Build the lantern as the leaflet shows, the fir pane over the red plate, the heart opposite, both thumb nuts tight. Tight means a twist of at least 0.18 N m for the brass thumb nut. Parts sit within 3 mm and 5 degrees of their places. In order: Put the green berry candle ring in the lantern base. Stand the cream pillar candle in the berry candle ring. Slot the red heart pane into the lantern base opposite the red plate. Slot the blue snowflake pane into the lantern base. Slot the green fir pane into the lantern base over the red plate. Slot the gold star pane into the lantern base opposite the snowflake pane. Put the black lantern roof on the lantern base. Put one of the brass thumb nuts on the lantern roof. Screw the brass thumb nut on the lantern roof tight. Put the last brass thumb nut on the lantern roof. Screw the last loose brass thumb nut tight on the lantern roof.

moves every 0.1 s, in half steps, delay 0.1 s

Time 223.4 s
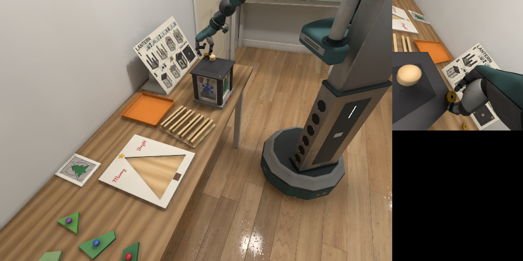C548 R498641505500600500400500508020t511521624i515568625m507543574e597534501

R496498482500498500500t506506500
R491500482500496500500t507508500
R490500484t505509499
R504500493t504510499
R521498502t501509498
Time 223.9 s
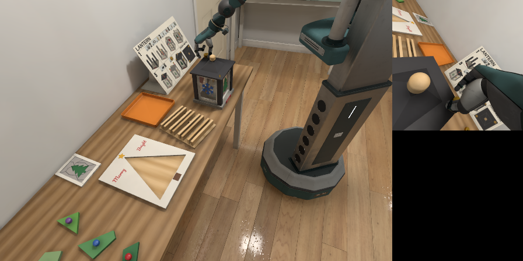C548 R498641501500600500400500505016t519525625i515568625m507543574e597535500

R522498514499502502500
R510498519499504502500t498501499
R502502514t497496501
Rt496495501
Rt495496501
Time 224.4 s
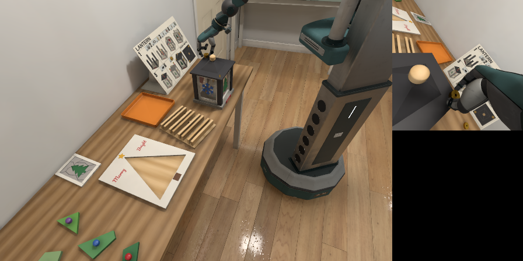C548 R500641504499600500400499507015t517526624i515568625m507543574e598533501

Rt496497500
R501500498t499499500
R499498488501498498500
R502498479501496498500t501501500
R515500481
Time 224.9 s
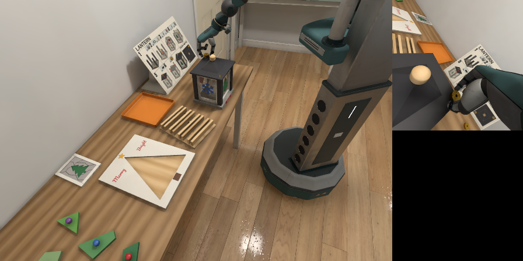C548 R501641502500600500400500506017t514524625i515568625m507543574e598533500

R525500490500498500500
R517498502500500500500
R503500513500502500500
R497500519500504500500
R498500521i499496499
